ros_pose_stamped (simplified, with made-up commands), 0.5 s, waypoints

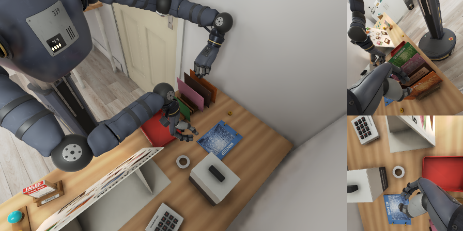R 592 13 111, 85 21 -48, -41 -31 -86, 19, tips 15 30 124, 24 64 125, 6 64 125, -10 40 66, -21 39 60. L 526 308 170, 16 10 -98, 42 89 16, 16, tips 15 -32 125, 23 -62 125, 7 -62 126, -10 -40 66, -21 -39 60. Base. Camera 640 -339 743, -20 53 -82, 92 40 3
right_pose: {position: {x: 0.5916, y: 0.0126, z: 0.1113}, orientation: {x: -0.728, y: 0.459, z: -0.355, w: 0.365}}
right_gripper: {position: 0.0185}
right_thumb: {thumb_x: 0.0154, thumb_y: 0.0303, thumb_z: 0.1242}
right_index: {index_x: 0.0236, index_y: 0.0636, index_z: 0.1253}
right_middle: {middle_x: 0.0061, middle_y: 0.0640, middle_z: 0.1251}
right_ring: {ring_x: -0.0103, ring_y: 0.0401, ring_z: 0.0662}
right_little: {little_x: -0.0214, little_y: 0.0389, little_z: 0.0598}
left_pose: {position: {x: 0.5265, y: 0.3084, z: 0.1697}, orientation: {x: 0.220, y: 0.971, z: 0.068, w: 0.069}}
left_gripper: {position: 0.0157}
left_thumb: {thumb_x: 0.0153, thumb_y: -0.0315, thumb_z: 0.1246}
left_index: {index_x: 0.0233, index_y: -0.0623, index_z: 0.1254}
left_middle: {middle_x: 0.0068, middle_y: -0.0621, middle_z: 0.1257}
left_ring: {ring_x: -0.0096, ring_y: -0.0400, ring_z: 0.0660}
left_little: {little_x: -0.0215, little_y: -0.0388, little_z: 0.0596}
base: {forward: 0.0000, left: 0.0000, turn_left: 0.000}

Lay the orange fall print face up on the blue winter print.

right_pose: {position: {x: 0.5917, y: 0.0129, z: 0.1111}, orientation: {x: -0.728, y: 0.459, z: -0.355, w: 0.365}}
right_gripper: {position: 0.0189}
right_thumb: {thumb_x: 0.0154, thumb_y: 0.0307, thumb_z: 0.1235}
right_middle: {middle_x: 0.0061, middle_y: 0.0639, middle_z: 0.1249}
right_ring: {ring_x: -0.0104, ring_y: 0.0403, ring_z: 0.0663}
right_little: {little_x: -0.0210, little_y: 0.0390, little_z: 0.0592}
left_pose: {position: {x: 0.5376, y: 0.3201, z: 0.1235}, orientation: {x: 0.221, y: 0.972, z: 0.041, w: 0.063}}
left_gripper: {position: 0.0156}
left_thumb: {thumb_x: 0.0153, thumb_y: -0.0316, thumb_z: 0.1246}
left_index: {index_x: 0.0233, index_y: -0.0622, index_z: 0.1253}
left_middle: {middle_x: 0.0068, middle_y: -0.0625, middle_z: 0.1256}
left_ring: {ring_x: -0.0097, ring_y: -0.0400, ring_z: 0.0658}
left_little: {little_x: -0.0213, little_y: -0.0388, little_z: 0.0596}
